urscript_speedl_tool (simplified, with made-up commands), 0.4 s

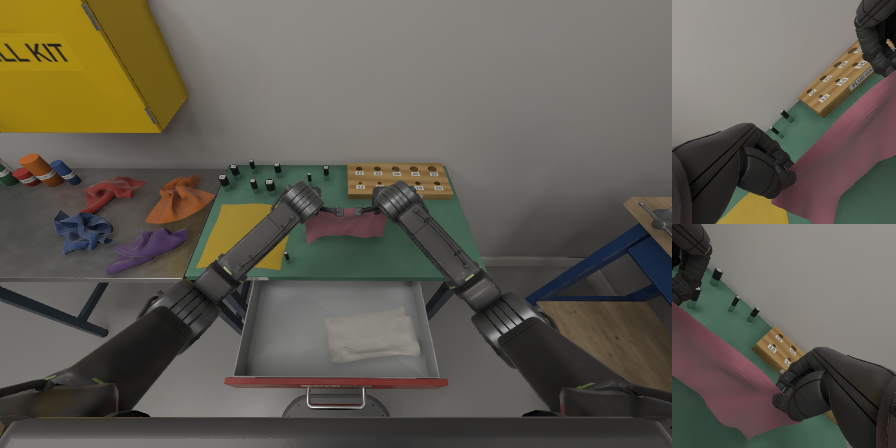R 115 553 476, 0 99 12, 1 -12 99, 0, tips 13 36 103, 18 48 105, 3 49 105, -10 44 102, -24 46 92. L -57 555 477, 0 99 12, 0 12 -99, 0, tips 13 -34 103, 18 -45 105, 3 -47 105, -11 -41 103, -23 -42 92. Base. Head 0 52. Camera 1496, 0 79 61, 100 0 0

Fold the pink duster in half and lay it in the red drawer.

right: speedl(in_tool([-0.011, -0.024, -0.047, -0.10, 0.00, 0.00]), a=5)
right: rq_move(255)
right: set_thumb([0.000, 0.000, 0.000])
right: set_index([0.000, 0.000, 0.000])
right: set_middle([0.000, 0.000, 0.000])
right: set_ring([0.000, 0.000, 0.000])
right: set_little([0.000, 0.000, 0.000])
left: speedl(in_tool([0.010, 0.023, -0.048, 0.10, 0.00, 0.00]), a=5)
left: rq_move(255)
left: set_thumb([0.000, 0.000, 0.000])
left: set_index([0.000, 0.000, 0.000])
left: set_middle([0.000, 0.000, 0.000])
left: set_ring([0.000, 0.000, 0.000])
left: set_little([0.000, 0.000, 0.000])
set_base([0.000, 0.000, 0.000])
set_head([0.00, 0.00])
